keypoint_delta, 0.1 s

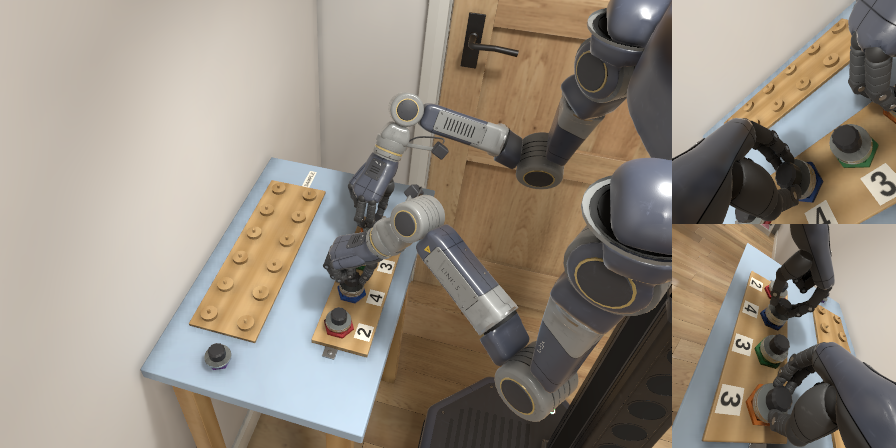R 79 879 874, 0 100 0, -61 0 -79, 23, tips 15 28 124, 24 65 125, 6 66 125, -10 40 58, -21 40 53. L 29 875 713, 1 100 -1, 94 -1 -33, 23, tips 16 -28 124, 23 -66 125, 6 -66 125, -10 -40 59, -21 -40 53. Base. Camera 935, 0 72 70, 100 0 0

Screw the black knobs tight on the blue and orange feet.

R500501499498499480501499521t501508498i499496499m500496498r500501499l500500499 L500501499477501495517500505t499491498i499505499m500504499r500499499l500499499 B500500500
